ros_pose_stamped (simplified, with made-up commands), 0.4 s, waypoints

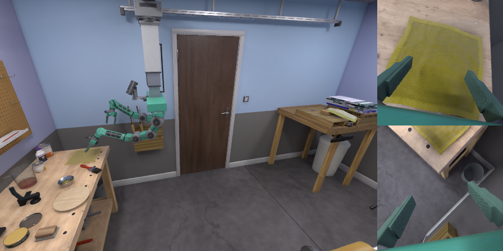R 540 -207 1239, 22 33 -92, 84 -54 1, 104. L 744 67 1079, 68 0 -74, -1 -100 0, 104. Base. Camera 69 1776 1989, -22 -89 -40, -97 24 0
right_pose: {position: {x: 0.5396, y: -0.2071, z: 1.2391}, orientation: {x: -0.860, y: -0.468, z: -0.182, w: 0.095}}
right_gripper: {position: 0.1040}
left_pose: {position: {x: 0.7439, y: 0.0667, z: 1.0791}, orientation: {x: -0.932, y: 0.003, z: -0.362, w: 0.001}}
left_gripper: {position: 0.1040}
base: {forward: 0.0000, left: 0.0000, turn_left: 0.000}

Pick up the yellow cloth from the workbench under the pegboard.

right_pose: {position: {x: 0.5397, y: -0.2072, z: 1.2392}, orientation: {x: -0.860, y: -0.468, z: -0.182, w: 0.095}}
left_pose: {position: {x: 0.7709, y: 0.0674, z: 1.0160}, orientation: {x: -0.932, y: 0.003, z: -0.362, w: 0.001}}
